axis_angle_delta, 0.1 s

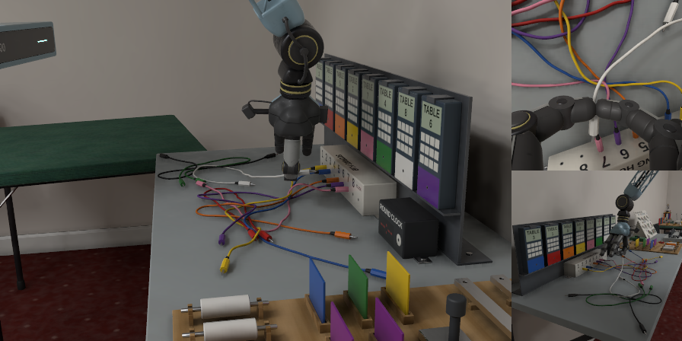R 722 9 70, -5 25 -97, 6 97 25, 0, tips 0 -13 158, 30 106 170, 0 8 160, -30 105 171. Base. Camera 704 -1193 411, -5 96 -27, 100 4 -3

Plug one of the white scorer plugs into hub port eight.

position: 3.2 -2.9 -1.9; rotation: 0.10 0.08 0.99 11.2; gripper: 0.0; thumb: 0.0 1.5 -1.0; index: 0.0 -0.3 0.2; middle: 0.0 -2.2 -1.6; ring: 0.0 -0.2 0.1
base: 0.0 0.0 0.0
